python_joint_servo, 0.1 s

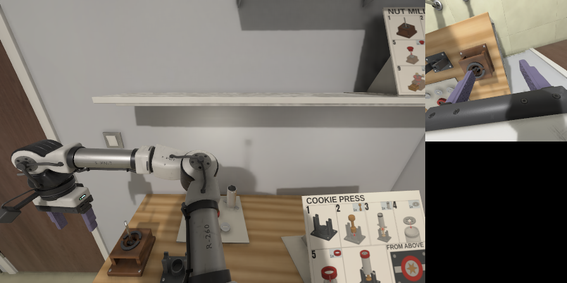R joints -6 112 -81 94 -67 96 -78, 521 421 228, 0 0 -100, -1 100 0, 84. Torso joints 627. Base. Camera 263 7 606, 92 7 -38, 8 -100 0
arm.servo_j([-0.096, 1.953, -1.418, 1.644, -1.175, 1.684, -1.357])
arm.gripper.move(0.084)
torso.move(0.627)
base.move(0.000, 0.000, 0.000)

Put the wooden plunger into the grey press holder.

arm.servo_j([0.028, 1.933, -1.393, 1.674, -1.187, 1.697, -1.454])
arm.gripper.move(0.078)
